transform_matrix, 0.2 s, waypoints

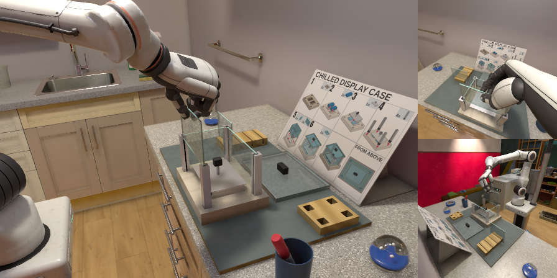R 528 -47 1173, 5 46 -88, 100 0 6, 0, tips 22 57 176, 34 76 177, 9 75 178, -14 61 79, -31 60 72. Base. Camera 333 -742 1430, 29 86 -42, 94 -35 -6
matrix: -0.030 0.998 0.051 0.528 0.886 0.003 0.464 -0.047 0.463 0.059 -0.884 1.173; gripper: 0.000; thumb: 0.022 0.057 0.176; index: 0.034 0.076 0.177; middle: 0.009 0.075 0.178; ring: -0.014 0.061 0.079; little: -0.031 0.060 0.072
base: 0.000 0.000 0.000

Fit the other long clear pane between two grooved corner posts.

matrix: -0.030 0.998 0.051 0.528 0.886 0.003 0.464 -0.046 0.463 0.059 -0.885 1.164; thumb: 0.024 0.078 0.168; index: 0.032 0.068 0.174; middle: 0.008 0.063 0.172; ring: -0.015 0.061 0.080
